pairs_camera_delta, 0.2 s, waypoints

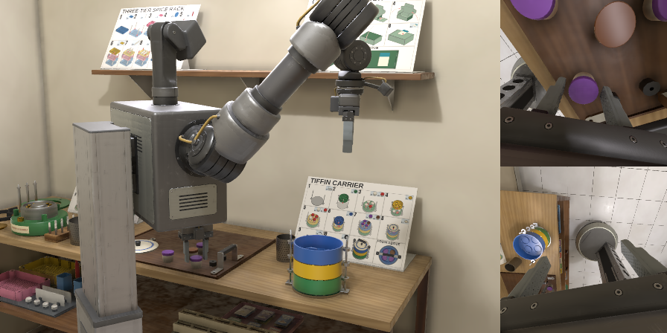R 236 -55 1341, 0 98 19, -20 19 -96, 110. L -187 313 1923, -1 98 19, 91 -7 40, 55. Camera 715, 0 -98 -19

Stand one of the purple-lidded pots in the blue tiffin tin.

R: position x=+0 y=+0 z=+0 rotation rx=-0.4 ry=-0.6 rz=-0.2 | L: position x=+0 y=+0 z=+0 rotation rx=+0.0 ry=-0.1 rz=-0.1
